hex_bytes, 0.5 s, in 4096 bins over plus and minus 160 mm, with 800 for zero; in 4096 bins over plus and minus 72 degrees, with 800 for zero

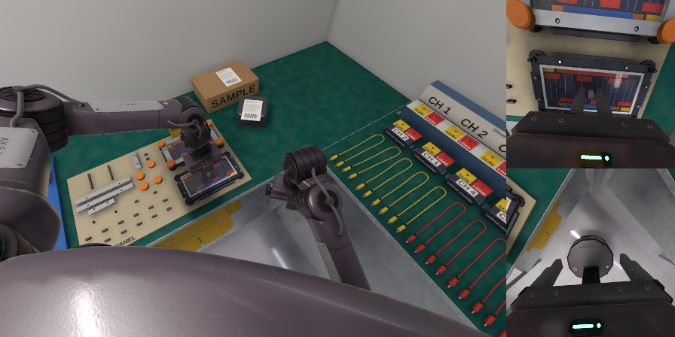R 102 579 235, 0 100 0, 98 0 -21, 110. L -160 686 400, 0 100 0, 86 0 52, 20. Camera 721, 0 85 52, 100 0 0

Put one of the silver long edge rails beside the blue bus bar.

7FF8008008008008000008117D06D97FF7FD7EBC8A
